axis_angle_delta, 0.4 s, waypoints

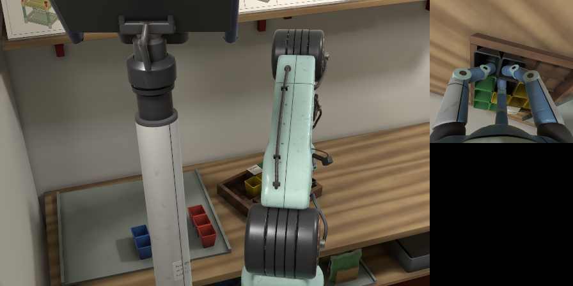R 455 -332 51, 3 -3 -100, 6 100 -2, 17, tips 0 -20 146, 9 5 146, -16 10 146. Base. Camera -593 375 996, 77 -33 -55, -40 -92 -1

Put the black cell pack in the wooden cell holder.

position: -0.1 0.3 2.8; gripper: 2.3; thumb: 0.0 -0.1 0.0; index: 0.9 0.6 0.0; middle: -0.1 0.0 0.0
base: 0.0 0.0 0.0
